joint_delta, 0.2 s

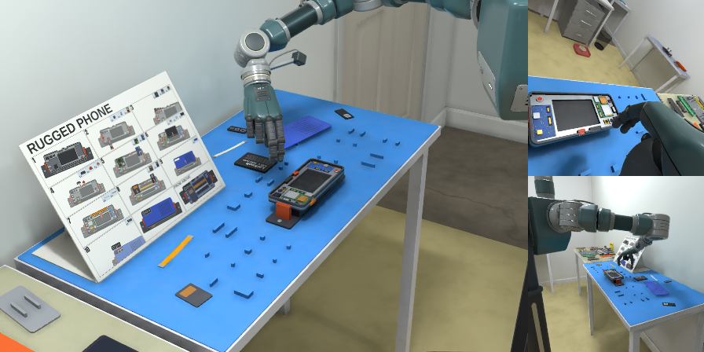R joints 80 49 -97 86 130 -62 -84, 504 -118 92, -3 12 -99, -24 96 12, 74, tips 15 2 125, 24 91 125, 6 92 125, -10 40 67, -21 39 60. Torso joints 701. Base. Camera 423 1212 799, 7 -86 -50, -100 -6 -3

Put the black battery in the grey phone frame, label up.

R519445489383507342340499t500500500i500500500m500500500r500500500l500500500 B500500500
